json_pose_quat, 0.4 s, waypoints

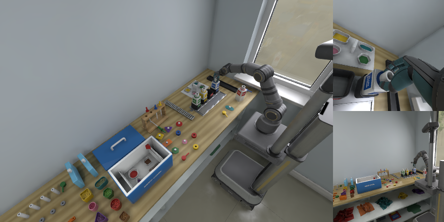R 586 -158 141, 3 1 -100, 84 -54 2, 22, tips 13 21 104, 20 57 106, 5 56 104. Base. Camera 17 953 1059, 51 -44 -74, -71 -71 -6
{"arm": {"position": [0.586, -0.158, 0.141], "rotation": [0.003, 0.878, 0.478, 0.015], "gripper": 0.022, "thumb": [0.013, 0.021, 0.104], "index": [0.020, 0.057, 0.106], "middle": [0.005, 0.056, 0.104]}, "base": [0.000, 0.000, 0.000]}

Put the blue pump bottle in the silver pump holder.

{"arm": {"position": [0.586, -0.159, 0.146], "rotation": [0.003, 0.878, 0.478, 0.016], "gripper": 0.033, "thumb": [0.013, 0.014, 0.105], "index": [0.020, 0.064, 0.105], "middle": [0.005, 0.065, 0.106]}}
